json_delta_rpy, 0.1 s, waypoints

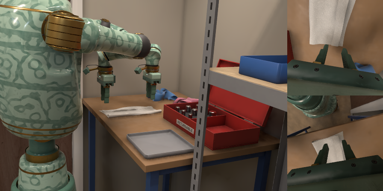R 298 163 65, 0 -1 -100, 0 100 -1, 40. L 533 169 65, 0 0 -100, 0 100 0, 40. Base. Camera -108 -1176 449, 40 88 -25, 92 -40 5

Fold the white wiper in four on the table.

{"right": {"position": {"x": 1.0, "y": -7.7, "z": 12.6}, "rotation": {"roll": 0.0, "pitch": 0.4, "yaw": -0.1}}, "left": {"position": {"x": 0.1, "y": -7.6, "z": 13.5}, "rotation": {"roll": -0.1, "pitch": -0.1, "yaw": -0.1}}, "base": {"forward": 0.0, "left": 0.1, "turn_left": 0.0}}
